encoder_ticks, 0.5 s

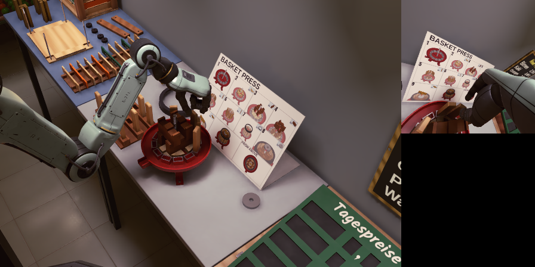R joints -30 19 118 -26 -103 25, 589 204 209, 5 -4 -100, 99 -16 6, 11, tips 19 34 149, 21 76 150, 8 53 81, -14 49 74. Torso joints 716. Base. Camera 371 -740 1103, 17 68 -72, 97 -23 0
1709,2264,3390,1755,875,2329,11,19,34,149,21,76,150,8,53,81,-14,49,74,716,0,0,2048

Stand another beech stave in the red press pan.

1568,2250,3423,1762,857,2331,9,19,36,149,21,76,150,8,52,88,-14,48,79,716,0,0,2048
